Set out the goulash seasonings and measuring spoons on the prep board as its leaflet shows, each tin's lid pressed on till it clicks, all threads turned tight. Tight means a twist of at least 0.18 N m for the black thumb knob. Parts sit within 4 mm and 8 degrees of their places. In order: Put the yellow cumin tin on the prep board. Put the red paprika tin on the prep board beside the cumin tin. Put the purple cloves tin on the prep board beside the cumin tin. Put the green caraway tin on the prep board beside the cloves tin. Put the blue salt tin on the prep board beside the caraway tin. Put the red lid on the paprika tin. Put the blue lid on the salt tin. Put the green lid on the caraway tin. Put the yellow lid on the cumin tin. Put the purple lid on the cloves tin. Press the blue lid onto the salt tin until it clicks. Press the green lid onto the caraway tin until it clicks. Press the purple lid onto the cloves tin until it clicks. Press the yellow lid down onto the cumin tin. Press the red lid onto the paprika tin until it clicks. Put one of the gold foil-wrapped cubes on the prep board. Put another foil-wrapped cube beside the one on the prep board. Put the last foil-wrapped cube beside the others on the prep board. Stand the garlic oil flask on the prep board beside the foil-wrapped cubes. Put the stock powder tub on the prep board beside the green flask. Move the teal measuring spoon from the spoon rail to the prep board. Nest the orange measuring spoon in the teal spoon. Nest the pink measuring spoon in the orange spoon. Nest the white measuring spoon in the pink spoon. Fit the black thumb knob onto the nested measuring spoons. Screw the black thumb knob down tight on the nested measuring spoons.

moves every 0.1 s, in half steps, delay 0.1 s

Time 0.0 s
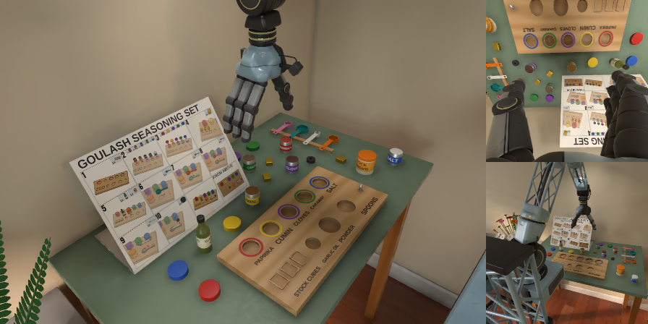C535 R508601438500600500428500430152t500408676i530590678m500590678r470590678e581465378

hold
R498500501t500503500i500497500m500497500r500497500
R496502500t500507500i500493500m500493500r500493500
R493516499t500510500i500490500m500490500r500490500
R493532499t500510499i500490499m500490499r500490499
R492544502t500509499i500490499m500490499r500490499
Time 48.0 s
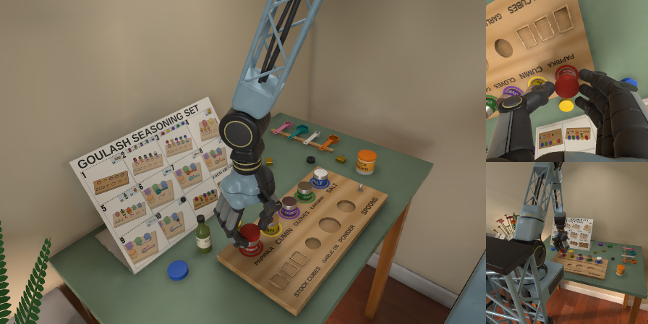C535 R497651393499600500409500458045t500465676i530529677m500533678r470528678e546479372

R500510500
R500506500
R500504500m500497499
R500504500t500501500m500499500
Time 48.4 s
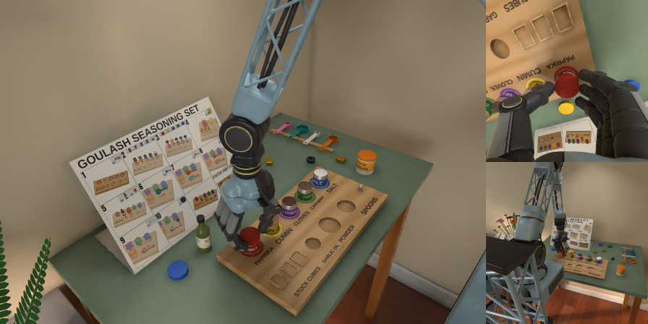C535 R497653392499600500409500458045t500465676i530529677m500533678r470528678e545480373

R500504500t500499500m500501500
Ri500501500r500501500
Rt500499500i500502500m500501500r500502500
Rt500498500m500501500
Rt500496500i500504500m500503500r500504500
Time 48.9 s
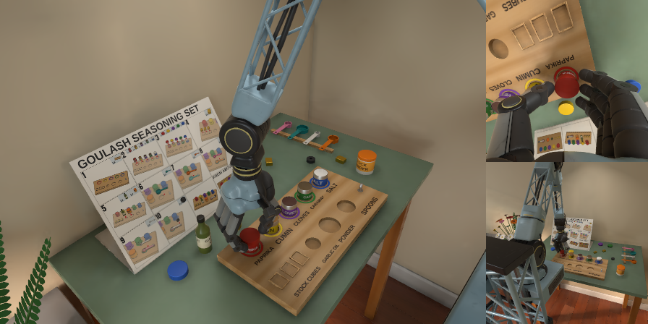C535 R497654392499600500409500458048t500464676i530530678m500535678r470530678e544480373

Rt500493500i500508500m500506500r500509500
Rt500495500m500505500
Rt500497500i500506501m500502500
hold
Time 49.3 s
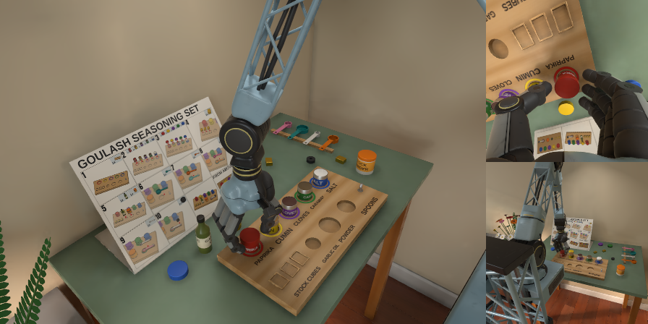C535 R497654392499600500409500458058t500458676i530538678m500539678r470538678e544480373

R499482498r500501500
R494458497i500501500
R471454482t500499500i500502500m500501500r500502501
R442472462499502498500
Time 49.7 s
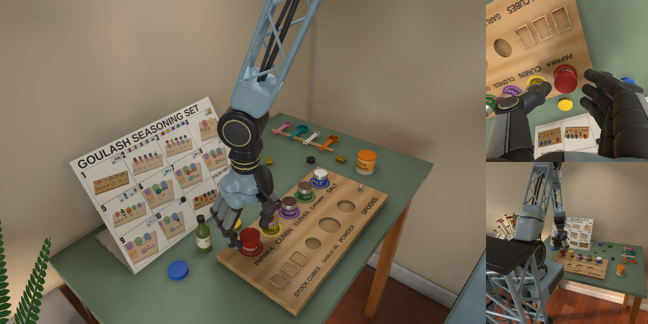C535 R494647391499600500409499458058t500458676i530539678m500539678r470539678e547477370

R410494454499504498500
R392510455500506500500r500501500
R393522468500508500500
R398534481500508500500
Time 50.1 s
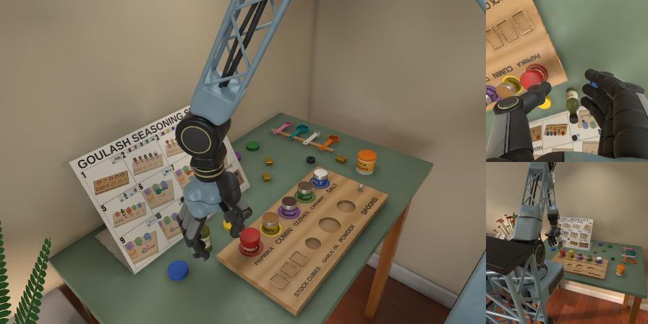C535 R473648382500600500407500462059t500458676i530541678m500540678r470541678e535483364

R407538490500508500500
R419534495501508502500
R442532496
R466538496499502503500
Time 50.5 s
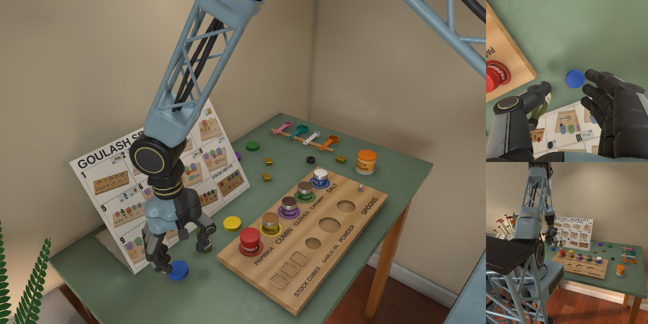C535 R456656380501600500406501467059t500458676i530541678m500540678r470541678e523494363

R486530499
R497514502
R501500502501500502500
hold
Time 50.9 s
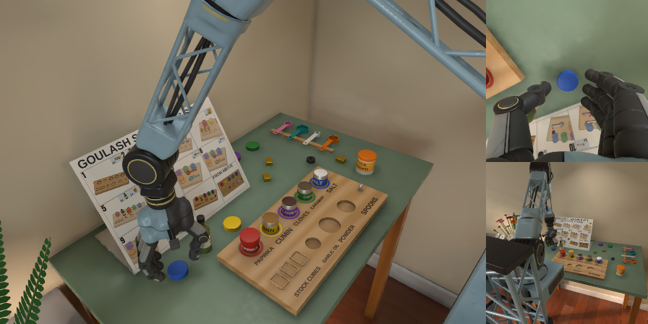C535 R454660380500600500405500468059t500458676i530541678m500540678r470541678e520497364

hold
R500504500
R497512499
R497522499
